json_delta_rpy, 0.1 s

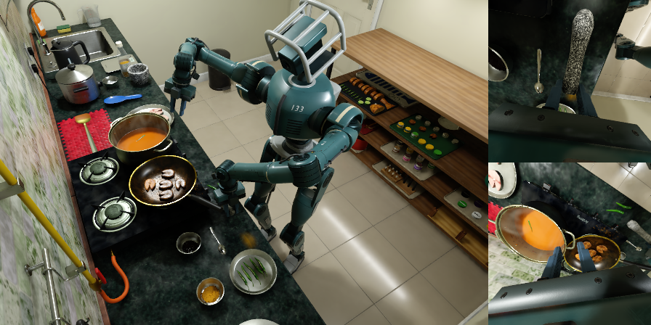R 384 -328 1206, 26 -9 -96, -41 89 -19, 30. L 445 49 957, 5 15 -99, -94 33 0, 28. Base. Camera 920 595 1992, -49 -49 -72, -71 70 0

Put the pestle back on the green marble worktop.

{"left": {"position": {"x": 1.9, "y": 3.4, "z": -14.8}, "rotation": {"roll": 1.0, "pitch": -0.5, "yaw": 0.0}, "grip": 0.23}}
